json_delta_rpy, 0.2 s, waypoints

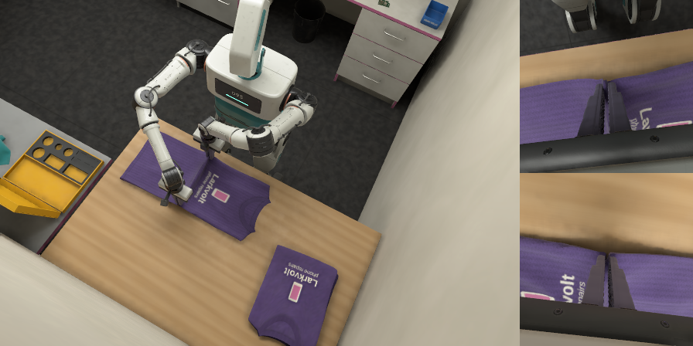R 537 -50 858, 0 0 -100, 0 -100 0, 7. L 287 -51 859, 0 0 -100, 0 100 0, 7. Base. Camera 941 413 2456, -39 -13 -91, -47 88 8

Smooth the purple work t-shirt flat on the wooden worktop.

{"right": {"position": {"x": 0.0, "y": 0.0, "z": 23.0}, "rotation": {"roll": -0.1, "pitch": 0.1, "yaw": 0.0}}, "left": {"position": {"x": 0.0, "y": 0.0, "z": 23.0}, "rotation": {"roll": 0.0, "pitch": 0.1, "yaw": 0.0}, "grip": 0.05}, "base": {"forward": 0.0, "left": 0.1, "turn_left": 0.0}}
